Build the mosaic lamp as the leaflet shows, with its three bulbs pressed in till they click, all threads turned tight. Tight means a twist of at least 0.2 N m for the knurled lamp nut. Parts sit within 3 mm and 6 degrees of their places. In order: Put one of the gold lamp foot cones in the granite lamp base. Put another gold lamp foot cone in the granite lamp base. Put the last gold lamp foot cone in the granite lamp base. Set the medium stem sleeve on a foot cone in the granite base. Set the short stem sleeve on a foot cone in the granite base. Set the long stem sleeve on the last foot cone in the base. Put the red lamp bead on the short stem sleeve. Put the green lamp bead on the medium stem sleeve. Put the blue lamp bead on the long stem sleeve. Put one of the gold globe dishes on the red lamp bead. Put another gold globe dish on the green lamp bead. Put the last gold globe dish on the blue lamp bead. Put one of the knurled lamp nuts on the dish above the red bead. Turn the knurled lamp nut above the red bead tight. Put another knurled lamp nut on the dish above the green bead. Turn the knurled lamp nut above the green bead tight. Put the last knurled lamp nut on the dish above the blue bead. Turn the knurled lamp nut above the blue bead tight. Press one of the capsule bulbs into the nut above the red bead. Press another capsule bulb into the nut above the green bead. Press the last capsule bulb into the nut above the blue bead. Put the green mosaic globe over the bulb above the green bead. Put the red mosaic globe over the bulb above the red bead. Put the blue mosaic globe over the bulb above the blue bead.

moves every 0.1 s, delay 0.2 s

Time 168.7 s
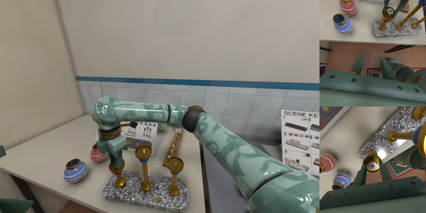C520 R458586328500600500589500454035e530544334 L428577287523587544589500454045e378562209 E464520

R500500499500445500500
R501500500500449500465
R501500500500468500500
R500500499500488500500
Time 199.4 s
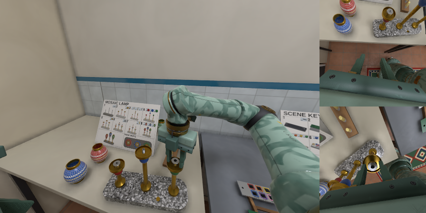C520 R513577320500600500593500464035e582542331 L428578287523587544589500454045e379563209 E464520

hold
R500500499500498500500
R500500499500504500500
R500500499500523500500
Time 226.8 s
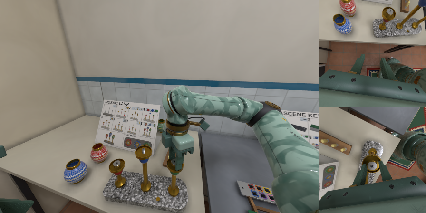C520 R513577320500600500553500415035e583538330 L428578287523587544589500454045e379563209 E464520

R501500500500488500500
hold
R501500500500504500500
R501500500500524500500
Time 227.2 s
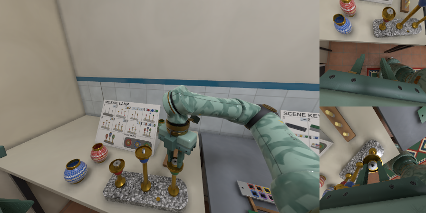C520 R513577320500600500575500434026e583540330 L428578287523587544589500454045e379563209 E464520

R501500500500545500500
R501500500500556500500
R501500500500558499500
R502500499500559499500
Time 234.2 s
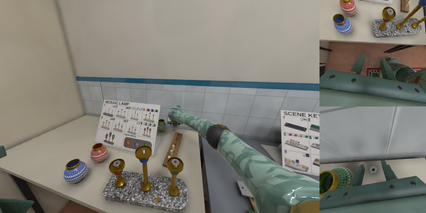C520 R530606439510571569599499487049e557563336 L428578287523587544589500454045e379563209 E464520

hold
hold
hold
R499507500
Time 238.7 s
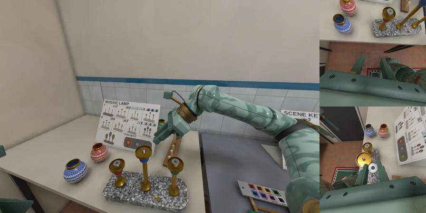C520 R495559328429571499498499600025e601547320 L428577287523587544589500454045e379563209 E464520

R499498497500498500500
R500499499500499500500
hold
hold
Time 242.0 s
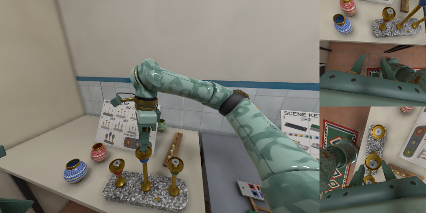C520 R486560324494600499472500596047e557525333 L428578287523587544589500454045e379563209 E464520

R501499500500500499500
hold
R500500499
hold
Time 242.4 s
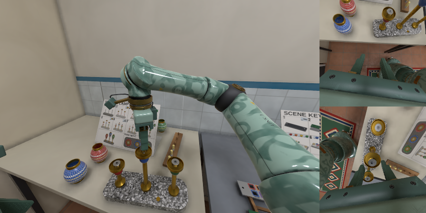C520 R486559324500600500471500596047e555523333 L428577287523587544589500454045e379563209 E464520

R501501499
R501506499
R501512499
R500514499
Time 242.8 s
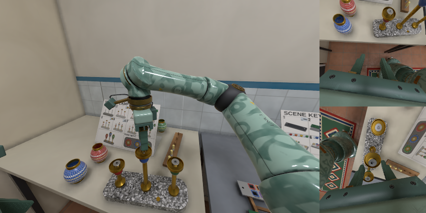C520 R486560324500600500471500596047e555524333 L428577287523587544589500454045e379563209 E464520

R500512499
R501507499
hold
hold
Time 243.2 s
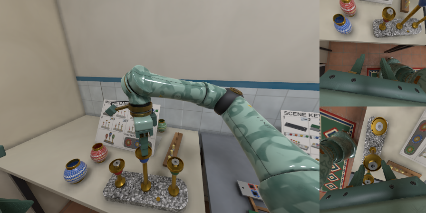C520 R486565324500600500471500596047e556528334 L428578287523587544589500454045e379563209 E464520

R500499500500500500460
R500499500500500500460
R500499499500500500460
R500500499500500500475
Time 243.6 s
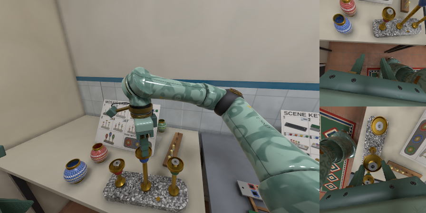C520 R486565324500600500471500596024e556528334 L428577287523587544589500454045e379563209 E464520

hold
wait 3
R500500499500523500500
R500500499500547500500
R500501499501556500500e504478492
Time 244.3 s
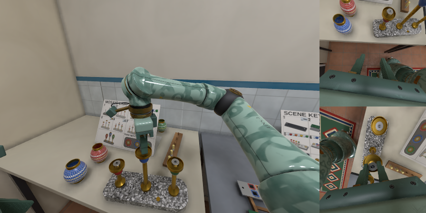C520 R486565324500600500484500599024e556526334 L428578287523587544589500454045e379563209 E464520

R500501499501557500500
R500501499500557500500
R500501499500557500500
R500501499500557500500
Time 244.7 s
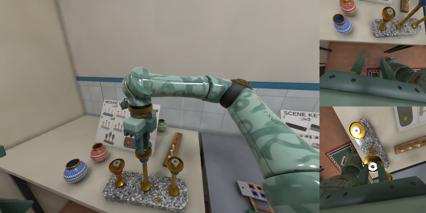C520 R486565324500600500562500578024e558518331 L428577287523587544589500454045e379563209 E464520

R500501500500557500500e501479489
R500501500500557500500
R500501500500557500500
R500500500500557500500e499487492
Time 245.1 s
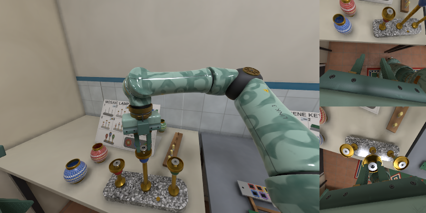C520 R486566324500600500600500505024e558509326 L428577287523587544589500454045e378563209 E464520

R500500500501556500500e499495497
R500500500500557500500e499500500
R500500500500557500500e499503502
R500500500500557500500e500501501
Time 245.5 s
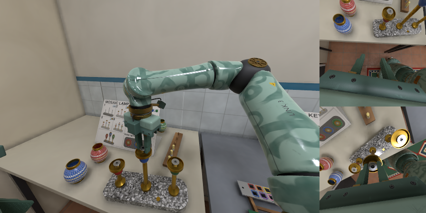C520 R486566324500600500570500429024e558506324 L428578287523587544589500454045e379563209 E464520

R500500500500557500500e500500500
R500500500501557500500e500500500
R500500500500553500500e500497498
R500500500500533500500
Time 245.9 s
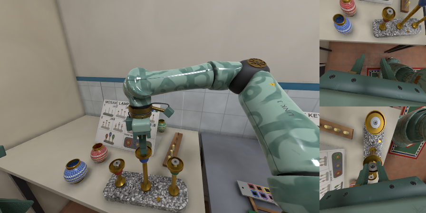C520 R486566324500600500493500400024e558506324 L428577287523587544589500454045e379563209 E464520

R500500500501513500500
hold
R500500500500500500500
hold
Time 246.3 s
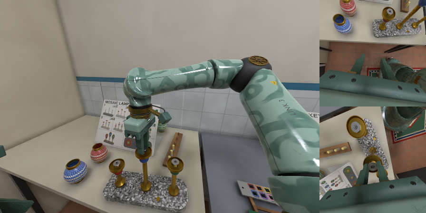C520 R486566324500600500464500407024e558505323 L428578287523587544589500454045e379563209 E464520

R500500500500500500511
hold
hold
hold
R501500499500496500500
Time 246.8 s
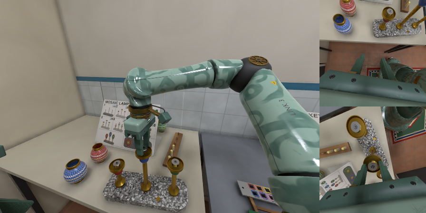C520 R486566324500600500464500407035e558505323 L428578287523587544589500454045e379563209 E464520

R501501499500475500500
R501501499500454500500
R501500499500443500500
R500500499500442500500
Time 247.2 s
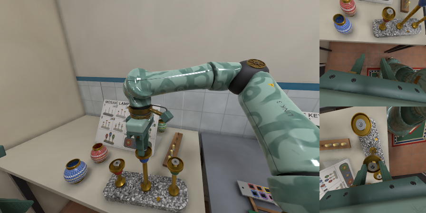C520 R486566324500600500498500400035e558509326 L428577287523587544589500454045e379563209 E464520

R500500500500441500500
R500500500500441500500
R500500500500441500500
R501500499500442500500
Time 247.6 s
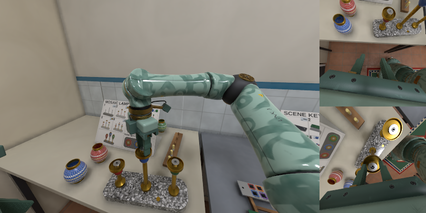C520 R486566324500600500576500435035e558518331 L428577287523587544589500454045e379563209 E464520

R501500499500441500500
R500500499500441500500
R500500499500442500500
R500500500500442500500
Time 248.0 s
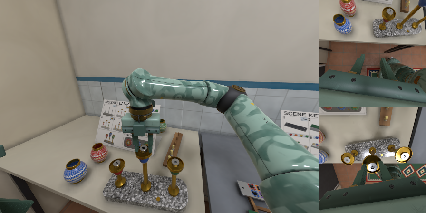C520 R486566324500600500596500526035e556527334 L428577287523587544589500454045e379563209 E464520

R500500500500441500500
R500500499500441500500e496512503
R501500499500442500500e499504501
R501499500500441499500e500500500
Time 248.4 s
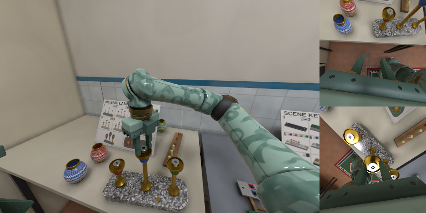C520 R486566324499600500552500586035e554534336 L428577287523587544589500454045e379563209 E464520

R501499500500442500500e500501500
R500500499500445500465e500500500
R500500499500466500500
R500499499500487500500
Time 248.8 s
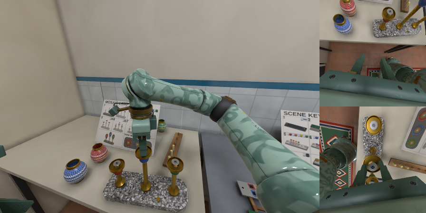C520 R486567324500600500470500595025e554534336 L428578287523587544589500454045e379563209 E464520

hold
R501499499500504500500
R501499499500525500500
R501499499500546500500
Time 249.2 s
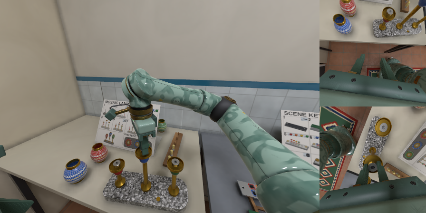C520 R486566324500600500461500592024e554534336 L428577287523587544589500454045e379563209 E464520

R501499499500557500500
R501499499500559500500
R500499499500560500500
R500499499500560500500
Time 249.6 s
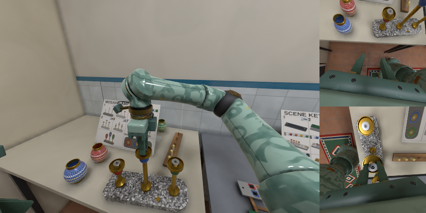C520 R486566324500600500534500594024e556527334 L428577287523587544589500454045e379563209 E464520

R500499499501559500500
R501499499501559500500
R501499499500559500500e503478490
R501499499500559500500
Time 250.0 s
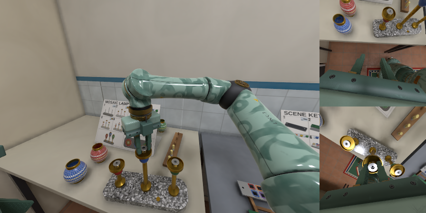C520 R486566324500600500594500534024e558519331 L428577287523587544589500454045e379563209 E464520

R500499499500558500500
R500499499500559500500
R500499499501559500500
R501499499501559500500e500487492
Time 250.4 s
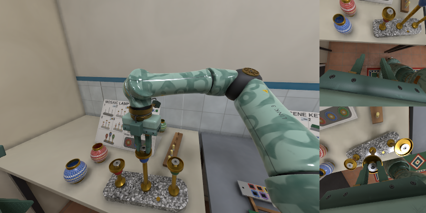C520 R486566324500600500586500449024e558510326 L428577287523587544589500454045e379563209 E464520

R501499499500559500500e500495497
R500499499500559500500e500498499
R500499499500558500500e499498499
R500499499500555500500e500500500
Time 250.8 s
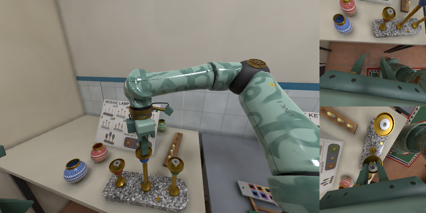C520 R486567324500600500516500401024e558507324 L428577287523587544589500454045e379563209 E464520

R500499499500535500500
R501499499500513500500
hold
R501499499500500500500
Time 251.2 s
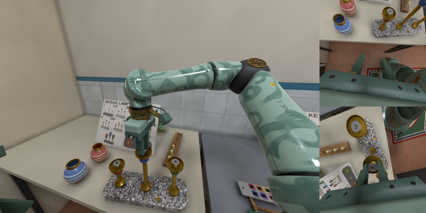C520 R486567324500600500465500407024e558506324 L428577287523587544589500454045e379563209 E464520

R500499499500500500511
hold
hold
R501499500
R501499500500496500500
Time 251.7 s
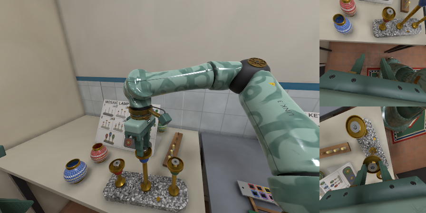C520 R486567324500600500464500407035e558506324 L428577287523587544589500454045e379563209 E464520

R501499500500476500500
R500499499500454500500
R500500500500443500500
R500500500500441500500
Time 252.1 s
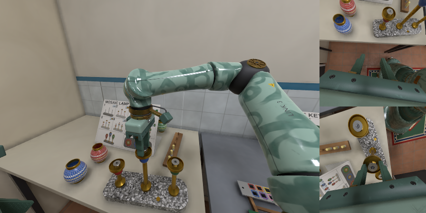C520 R486566324500600500487500401035e558510326 L428577287523587544589500454045e379563209 E464520

R500500500500442500500
R500500499500442500500
R501500499500441500500
R501500499500441500500
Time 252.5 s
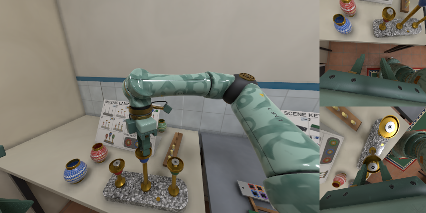C520 R486566324500600500568500426035e558519331 L428577287523587544589500454045e379563209 E464520

R500500499500442500500
R500499499500441500500
R500499500500441500500
R500500500500441500500
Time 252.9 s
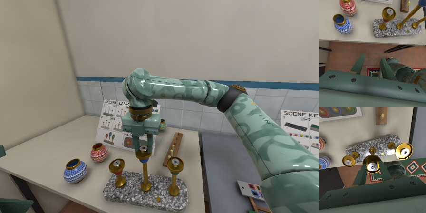C520 R486566323500600500600500504035e556527334 L428577287523587544589500454045e379563209 E464520

R500500499500441500500
R501500499500441500500e497509502
R501500500500441500500e500504501
R501500500500441500500e500500500
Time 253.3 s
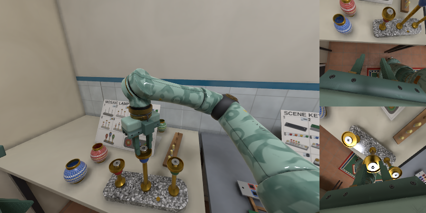C520 R486566323500600500561500580035e554534336 L428577287523587544589500454045e379563209 E464520

R500500499500441500500e500497499
R500499499500446500465
R501499499500466500500
R501500499500487500500
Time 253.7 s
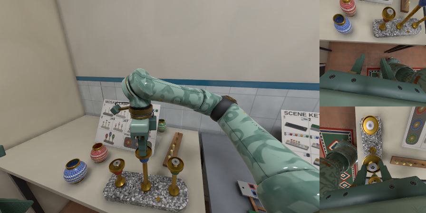C520 R486567324500600500479500598034e554535336 L428578287523587544589500454045e379563209 E464520

hold
R501500499500504500500
R501500499500525500500
R501500499500547500500
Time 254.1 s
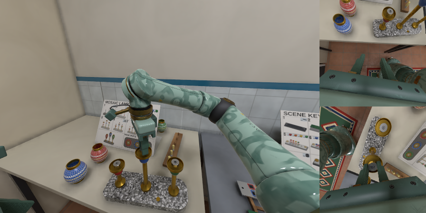C520 R486567324500600500459499591024e554536336 L428578287523587544589500454045e379563209 E464520

R501500499500557500500
R501500499500560500500
R501500499500560500500
R501500499500560500500
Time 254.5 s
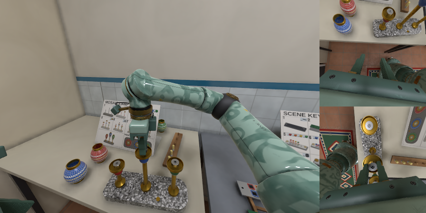C520 R486567324500600500523500597024e556528334 L428578287523587544589500454045e379563209 E464520

R501500499500560500500
R500500499500560500500
R500500499500560500500e503477490
R500500499500560500500
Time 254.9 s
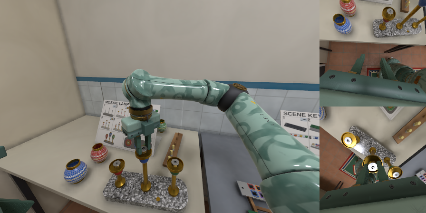C520 R486567324500600500590500544024e558520332 L428578287523587544589500454045e379563209 E464520

R501500499500560500500
R501500499500559500500
R501500499500558500500
R500500499500559500500
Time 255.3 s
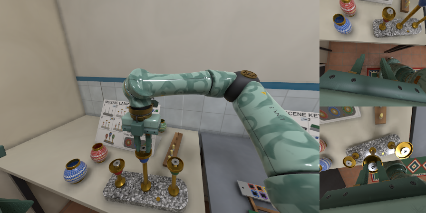C520 R486566324500600500591500458024e559511327 L428578287523587544589500454045e379563209 E464520

R500500499500559500500e499492495
R500500499500558500500e500500500
R501500499500559500500e500503502
R501500499500555500500e500500500
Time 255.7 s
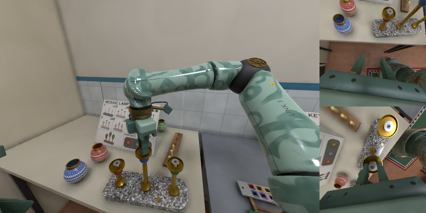C520 R486566324500600500527500404024e558507324 L428577287523587544589500454045e379563209 E464520

R501500499500534500500
R500500499500513500500
hold
hold
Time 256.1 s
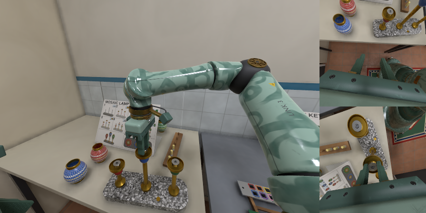C520 R486566324500600500465500406024e558506324 L428577287523587544589500454045e379563209 E464520

R501500499500499500511
hold
hold
hold
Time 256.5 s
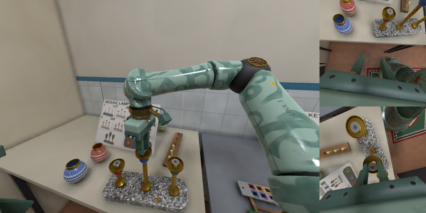C520 R486566323500600500464500407035e558506324 L428577287523587544589500454045e379563209 E464520

R500500500500496500500
R500499500500476500500
R500498500500454500500
R500499500500443500500
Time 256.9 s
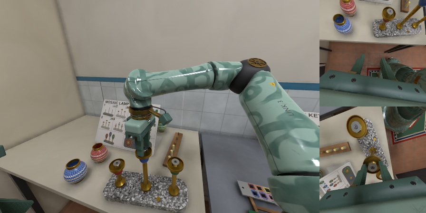C520 R486566324500600500478500402035e558508325 L428577287523587544589500454045e379563209 E464520

R500500499500441500500
R500500499500441500500
R500500499500441500500
R501500500500441500500
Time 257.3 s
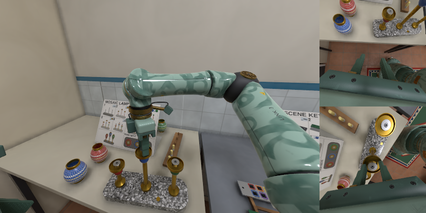C520 R486566323500600500560500420035e558516330 L428577287523587544589500454045e379563209 E464520

R501500500500442500500
R501500500500441500500
R500499499500441500500
R500499499500441500500
